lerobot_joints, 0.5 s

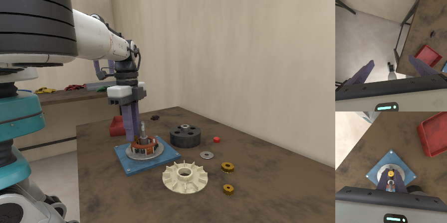R joints 81 96 -84 134 89 -87 -67, 284 -387 63, -1 0 -100, 97 25 -1, 20. L joints 125 16 -113 76 125 -87 52, 500 80 240, 0 0 -100, 0 -100 0, 128. Torso joints 349. Base. Camera -34 -801 292, 74 61 -29, 63 -78 -5
{"right_j1.pos": 81.0, "right_j2.pos": 96.4, "right_j3.pos": -84.2, "right_j4.pos": 133.5, "right_j5.pos": 88.7, "right_j6.pos": -87.5, "right_j7.pos": -67.1, "right_grip.pos": 16, "left_j1.pos": 124.8, "left_j2.pos": 15.8, "left_j3.pos": -113.3, "left_j4.pos": 75.9, "left_j5.pos": 125.3, "left_j6.pos": -87.5, "left_j7.pos": 52.4, "left_grip.pos": 100, "t1.pos": 348.6, "forward.pos": 0.0, "left.pos": 0.0, "turn_left.pos": 0.0}

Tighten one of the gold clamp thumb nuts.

{"right_j1.pos": 78.8, "right_j2.pos": 96.2, "right_j3.pos": -82.1, "right_j4.pos": 133.0, "right_j5.pos": 89.0, "right_j6.pos": -87.1, "right_j7.pos": -29.4, "right_grip.pos": 28, "left_j1.pos": 124.8, "left_j2.pos": 15.8, "left_j3.pos": -113.3, "left_j4.pos": 75.9, "left_j5.pos": 125.3, "left_j6.pos": -87.5, "left_j7.pos": 52.4, "left_grip.pos": 100, "t1.pos": 348.5, "forward.pos": 0.0, "left.pos": 0.0, "turn_left.pos": 0.0}
